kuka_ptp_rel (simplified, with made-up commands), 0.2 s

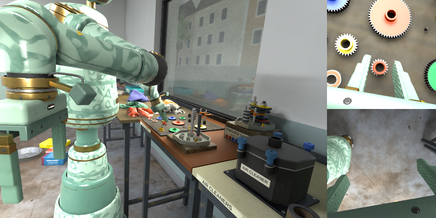R joints 70 14 97 117 67 123 6, 141 -580 165, 0 0 -100, 0 -100 0, 110. L joints 43 45 -81 118 50 -104 -49, 396 217 37, 46 18 -87, 37 -93 0, 35. Torso joints 442. Base. Camera 322 -858 338, 5 98 -21, 100 -4 6

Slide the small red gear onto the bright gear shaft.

L: PTP_REL {A1 -0.38, A2 -0.39, A3 -0.37, A4 -1.12, A5 -1.14, A6 1.17, A7 -0.38}
